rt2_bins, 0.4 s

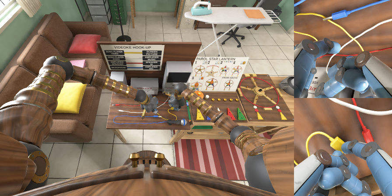R 572 -235 29, 1 -4 -100, 29 -95 4, 0, tips 0 21 147, 12 -2 179, 0 -24 105, -11 -2 179. L 538 -60 90, 16 -37 -91, -36 84 -40, 0, tips 0 -21 146, 20 0 179, 0 24 106, -19 0 179. Base. Head 0 60. Camera 104 0 1008, 49 0 -87, 0 -100 0

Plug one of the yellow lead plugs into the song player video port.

0 128 127 127 182 144 118 255 128 128 127 129 131 128 128 128 128 126 133 129 123 102 127 127 131 120 255 128 128 128 128 128 128 128 128 128 128 128 128 128 128 128 128 128
